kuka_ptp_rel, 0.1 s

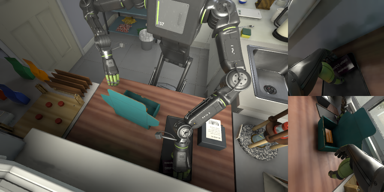R joints 59 68 -82 124 57 -42 3, 405 -195 133, 15 -9 -98, 53 84 1, 58, tips 15 10 125, 21 83 125, 4 83 125, -12 84 122, -28 86 110. L joints 62 35 -86 61 29 -51 81, 642 327 28, 8 5 -100, -87 -48 -9, 70, tips 16 -4 125, 21 -90 126, 4 -89 126, -13 -89 122, -28 -91 108. Torso joints 459. Base. Camera 782 245 770, -48 -29 -83, -50 86 -1

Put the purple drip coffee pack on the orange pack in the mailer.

R: GRIP(58.0)
L: PTP_REL {A1 0.08, A2 0.67, A3 -0.77, A4 1.23, A5 -0.19, A6 -0.21, A7 1.01}
L: GRIP(70.3)
